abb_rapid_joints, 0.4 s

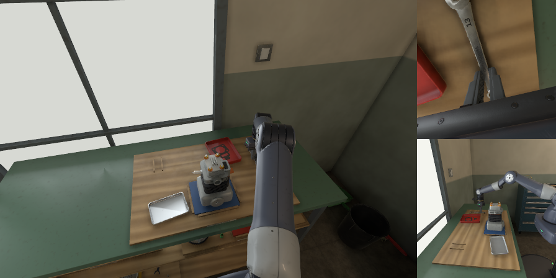R joints 24 76 35 0 70 156, 652 -267 27, -1 0 -100, -1 -100 0, 12. Torso joints 543. Base. Camera 24 132 758, 73 -18 -66, -24 -97 0
MoveAbsJ [24.3,75.7,34.8,0.1,69.7,156.2], vmax, fine, tool0;
g_MoveTo 11.9;
Set_torso [543.3];
Set_base [0.0,0.0,0.0];

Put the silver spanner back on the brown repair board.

MoveAbsJ [24.3,76.0,34.7,-0.1,69.7,156.3], vmax, fine, tool0;
g_MoveTo 21.9;
